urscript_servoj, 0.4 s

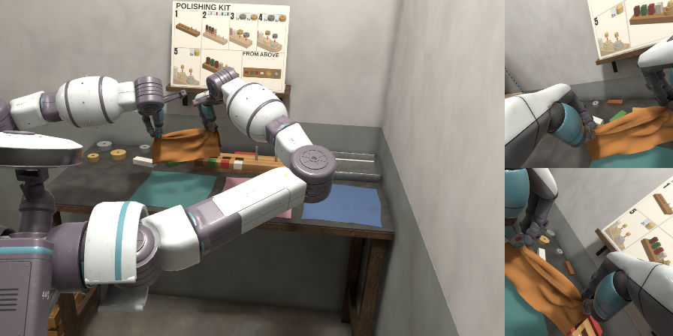R joints -24 114 87 100 83 -60 10, 855 -373 1005, 27 -9 -96, 89 41 21, 0, tips 22 40 153, 30 58 153, 7 57 153. L joints 148 7 -82 95 56 -106 108, 787 -200 1005, 28 -11 -95, -88 -42 -21, 0, tips 21 -49 153, 30 -65 155, 5 -65 153. Torso joints 170. Base. Camera -730 -387 1582, 90 -8 -43, -8 -100 3
servoj([-0.4238, 1.9895, 1.5222, 1.7398, 1.4554, -1.0485, 0.1781]) # right
rq_move(255) # right
set_thumb([0.022, 0.040, 0.153]) # right
set_index([0.030, 0.058, 0.153]) # right
set_middle([0.007, 0.057, 0.153]) # right
servoj([2.5898, 0.1148, -1.4239, 1.6566, 0.9765, -1.8415, 1.8868]) # left
rq_move(255) # left
set_thumb([0.021, -0.049, 0.153]) # left
set_index([0.030, -0.065, 0.155]) # left
set_middle([0.005, -0.065, 0.153]) # left
set_torso([0.170])
set_base([0.000, 0.000, 0.0000])

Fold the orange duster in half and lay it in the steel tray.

servoj([-0.4441, 1.9716, 1.5378, 1.7037, 1.5052, -1.0383, 0.0656]) # right
set_thumb([0.024, 0.058, 0.147]) # right
set_index([0.029, 0.047, 0.148]) # right
set_middle([0.007, 0.054, 0.151]) # right
servoj([2.6018, 0.0602, -1.4457, 1.6166, 0.9871, -1.8513, 1.9537]) # left
set_thumb([0.024, -0.071, 0.144]) # left
set_index([0.029, -0.050, 0.148]) # left
set_middle([0.006, -0.062, 0.151]) # left
set_torso([0.173])
set_base([0.000, 0.000, -0.0001])
